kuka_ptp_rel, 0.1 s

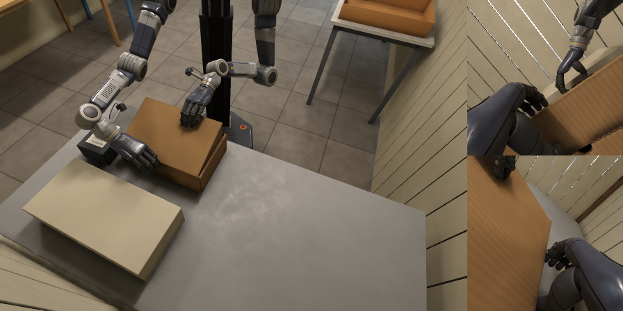R joints 21 63 -16 28 65 -82 -83, 669 -219 872, 11 24 -97, 40 88 26, 59, tips 15 10 125, 21 84 125, 4 84 125, -12 84 121, -27 87 110. L joints 7 20 -54 103 -22 -49 37, 518 -79 927, 55 -24 -80, -73 32 -60, 65, tips 15 -5 124, 21 -84 125, 4 -86 125, -13 -81 122, -28 -81 109. Torso joints 552. Base. Camera 1189 62 1642, -59 3 -81, 0 100 4

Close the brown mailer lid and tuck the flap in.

R: GRIP(59.7)
L: PTP_REL {A1 0.06, A2 -0.12, A3 -0.02, A4 0.10, A5 -0.02, A6 0.00, A7 -0.08}
L: GRIP(62.2)
L: SET_index({index_x 0.0, index_y -1.6, index_z 1.1})
